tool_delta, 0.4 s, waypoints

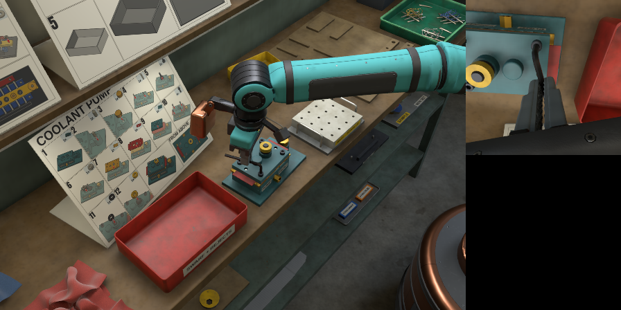R 25 852 810, -4 100 5, -37 3 -93, 5. Camera 961, -1 72 69, 100 1 0

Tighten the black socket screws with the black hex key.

R496485463501500513495
